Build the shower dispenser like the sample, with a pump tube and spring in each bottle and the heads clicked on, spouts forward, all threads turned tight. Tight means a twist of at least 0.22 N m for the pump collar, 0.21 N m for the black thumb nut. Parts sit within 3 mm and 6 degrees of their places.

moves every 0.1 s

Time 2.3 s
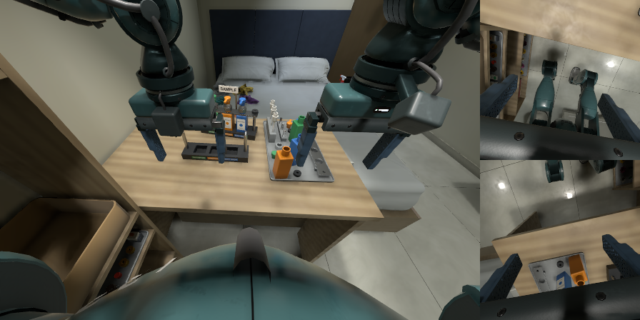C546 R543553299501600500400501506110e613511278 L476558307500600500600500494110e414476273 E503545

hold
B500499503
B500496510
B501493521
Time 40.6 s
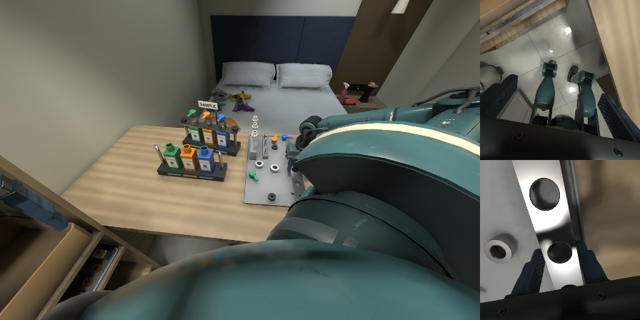C546 R561629362500600500600500491043e603538313 L426558263500600500571500570110e410476194 E455545

R499450500500497500500e510500482
R496445500500492500500e508501484
R487449502500488500500e502501496
R473455504500485500500e493501512
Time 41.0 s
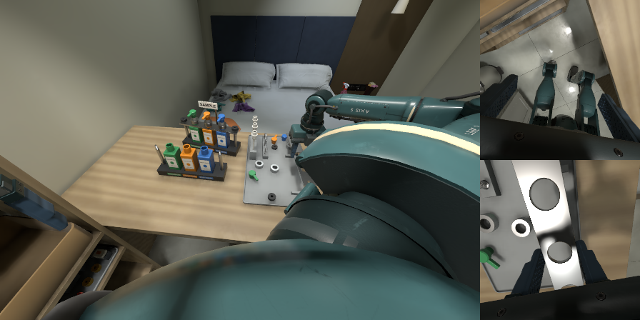C546 R558607363500600500600500502043e606538308 L426557263500600500571500570110e410476194 E455545

R460463505500483500500e485501525
R453470506500482500500e480503533
R450475507500480500500
R447478508500479500500
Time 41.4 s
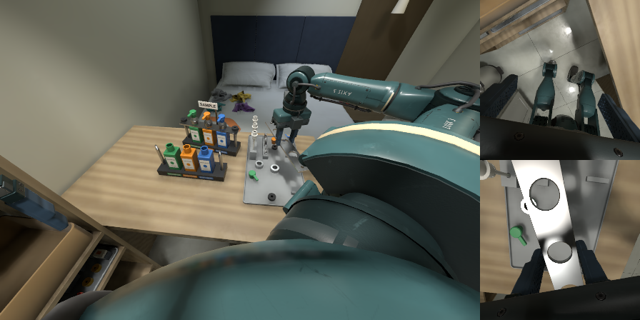C546 R540593365500600500596500528043e599539320 L426558263500600500571500570110e410476194 E455545

R446482508500478500500
R447485507500478500500
R446486507500477501500
R445487508501476501500
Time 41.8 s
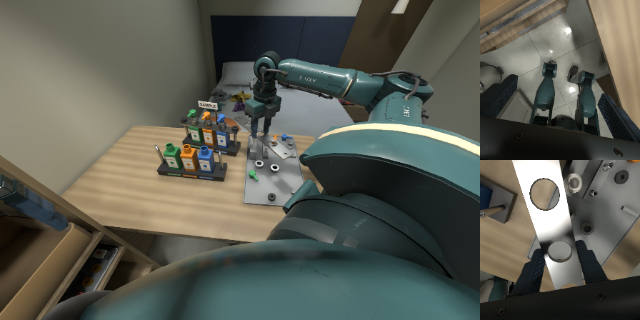C546 R520587369501600499584500554043e583539336 L426558263500600500571500570110e410476194 E455545

R446490508501477500500
R444491508501477500500e451496524
R445493508500477500500e450493520
R444494508500478501500e448495517
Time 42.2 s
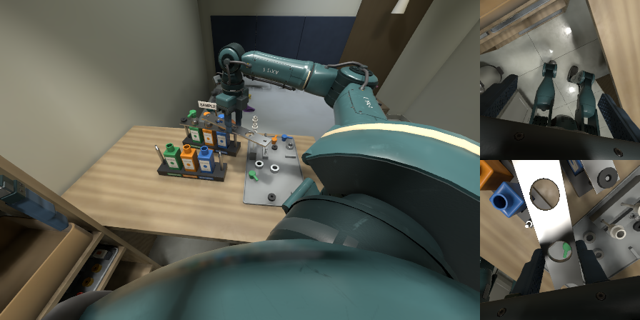C546 R493583373501600500557500582043e562537347 L426558263500600500571500570110e410476194 E455545

R444497508500479501500e446497513
R445500508501481501500
R445503508501482501500
R445507508501484500500
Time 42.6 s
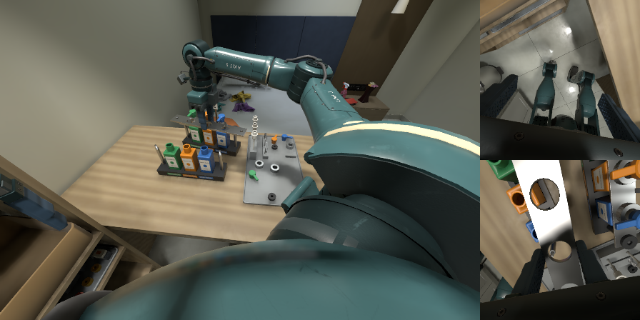C546 R470582377500600500530500595043e539536351 L426557263500600500571500570110e410476194 E455545

R451515507501486500500
R461522506500489501500
R474523505500493501500
R488519503
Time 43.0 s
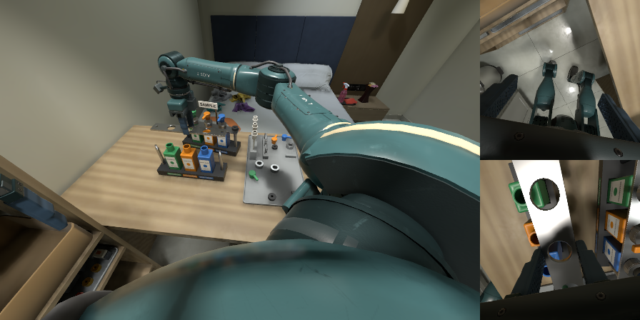C546 R453589379500600499514501599043e520539349 L426557263500600500571500570110e411476194 E455545

R498513501
hold
hold
hold
hold
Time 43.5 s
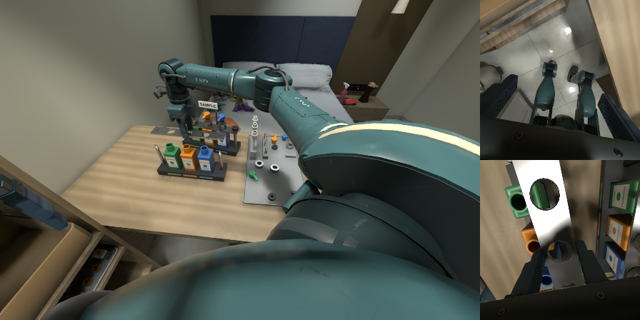C546 R452593380500600500513500599043e520540349 L426557263500600500571500570110e410476194 E455545

hold
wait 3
R501502494492500500500
R501505488484500501500
R499509484481500502500
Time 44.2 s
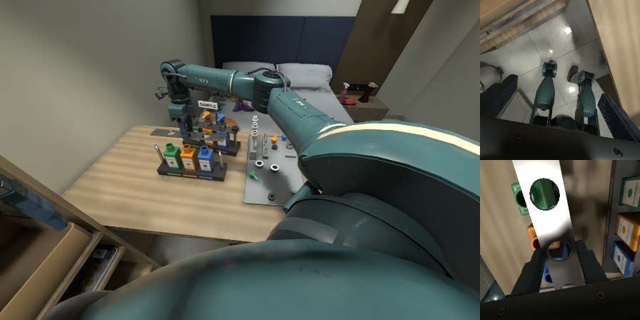C546 R452594377499599489513511598043e518542349 L426557263500600500571500570110e410476194 E455545

R498511482482500502500
R498511483487500501500
R499509487492500501500
R499505491496500501500
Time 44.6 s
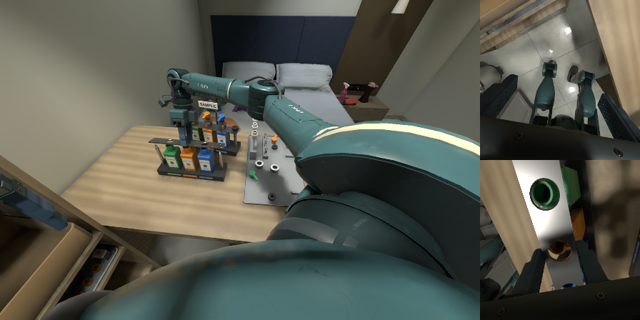C546 R451599370497595469513531594043e516546348 L426557263500600500571500570110e410476194 E455545

R499502494
R499502496
R500504498502500499500
R501505500509500498500
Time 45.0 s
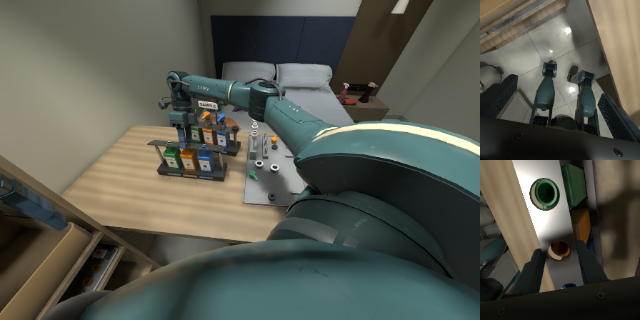C546 R451600369497595469513531594043e517546348 L426557264500600500571500570110e410476194 E455545

R501506501515500498500
R501507501518500498500
R501507501518500498500
R499503501513500498500
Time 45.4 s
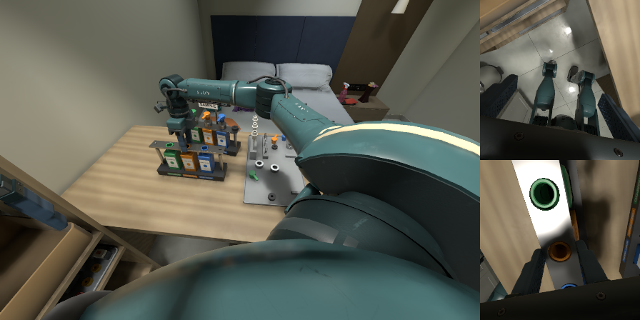C546 R451602369501600493513507599043e521545349 L426557263500600500571500570110e410476194 E455545

R498502501507500499500
R500502501503500500500
R502501502
R502501500
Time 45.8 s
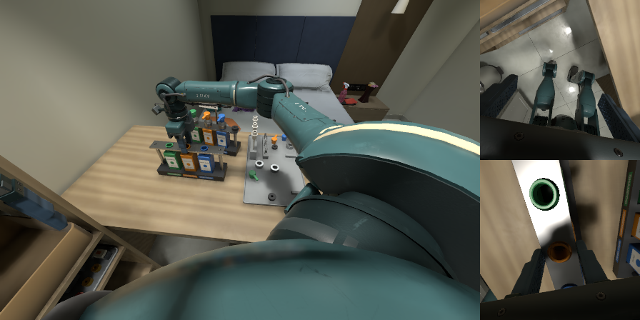C546 R451603369501600500513500599043e522545349 L426557263500600500571500570110e410476194 E455545

R502501500
R502501499
R501502499
R501504499
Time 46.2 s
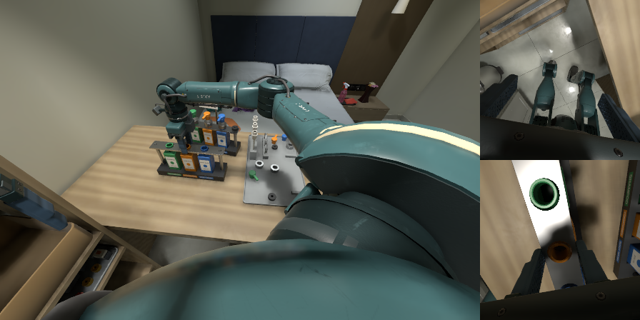C546 R451603369500600500513500599043e523545349 L426557263500600500571500570110e411476194 E455545

R501506501
R501508501
R501508501
R501505500
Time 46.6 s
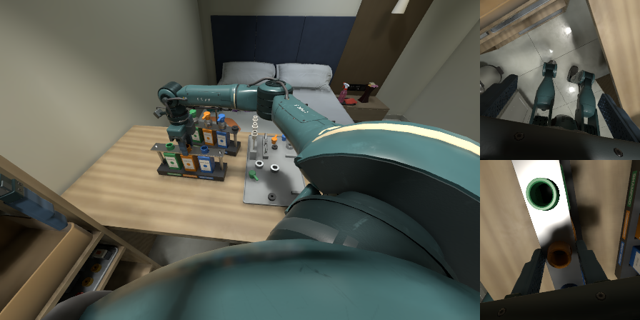C546 R451606369501600500513500599043e522546349 L426557263500600500571500570110e411476194 E455545

hold
hold
R501501500500500500510
hold
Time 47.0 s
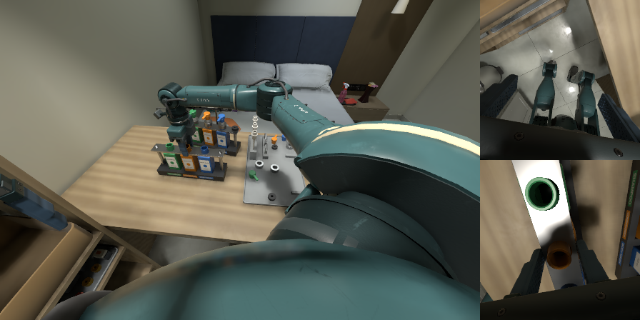C546 R451607369501600500513500599049e522546349 L426557263500600500571500570110e410476194 E455545

hold
hold
R499498500
R500493500
R504483501500501500500
